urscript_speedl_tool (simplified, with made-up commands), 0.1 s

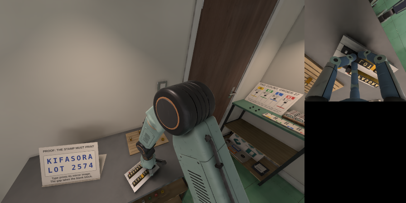R -14 687 323, 7 100 4, -73 7 -68, 10, tips 0 -5 145, 15 8 146, -16 7 146. Base. Camera 726, 0 52 85, 100 0 0

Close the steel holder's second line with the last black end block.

speedl(in_tool([0.000, 0.000, 0.000, 0.00, 0.00, 0.00]), a=5)
rq_move(255)
set_thumb([0.000, 0.000, 0.000])
set_index([0.000, 0.000, 0.000])
set_middle([0.000, 0.000, 0.000])
set_base([0.000, 0.000, 0.00])
